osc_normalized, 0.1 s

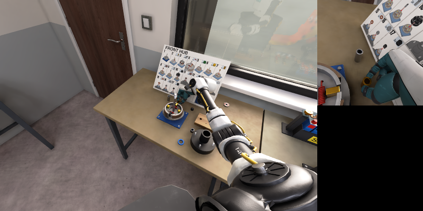R 564 -444 29, 3 34 -94, 100 -10 0, 7, tips 15 31 124, 15 62 125, 7 44 72, -10 40 64, -21 39 58. Base. Head -27 46. Camera 69 -42 653, 61 -31 -73, -45 -89 0

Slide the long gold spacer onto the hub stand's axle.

[0.000, 0.000, 0.000, 0.000, 0.000, 0.000, 1.00, 0.000, 0.000, 0.000, 0.000, 0.000, 0.000, 0.000, 0.000, 0.000, 0.000, 0.000, 0.000, 0.000, 0.000, 0.000, 0.000, 0.000, 0.000, 0.000, 0.000]
